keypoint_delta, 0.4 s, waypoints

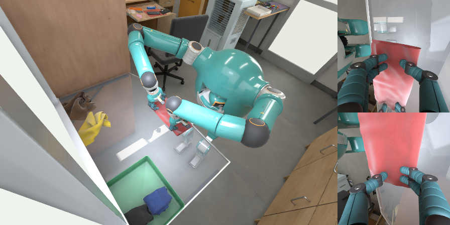R 29 710 620, 26 94 22, -72 34 -60, 26, tips 0 -22 146, 12 21 146, -12 21 146. L 144 709 483, 26 94 23, -72 35 -60, 25, tips 0 21 145, 12 -21 147, -12 -21 147. Base. Camera 1574, 9 78 62, 99 -12 0

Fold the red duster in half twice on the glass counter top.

R465503470504498504497501498t500500500i500505501m500505501 L467502473496501496505497503t500505501i500500500m500500500 B500500500
